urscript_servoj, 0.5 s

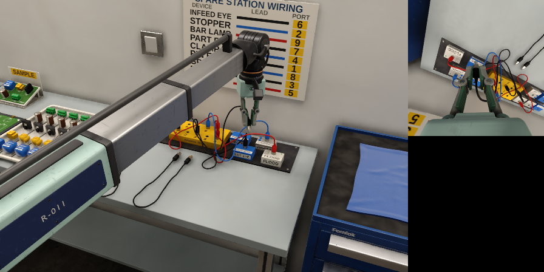R joints 12 95 213 213 -2 -96 -43, 908 -187 166, -3 -3 -100, -52 85 -1, 13. Torso joints 684. Base. Camera -130 -475 753, 79 33 -52, 39 -92 1
servoj([0.2043, 1.6603, 0.213, 0.213, -0.0392, -1.6831, -0.7563])
rq_move(219)
set_torso([0.684])
set_base([0.000, 0.000, 0.0000])

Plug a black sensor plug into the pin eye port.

servoj([0.1608, 1.5942, 0.202, 0.202, 0.1004, -1.1279, -0.2231])
rq_move(255)
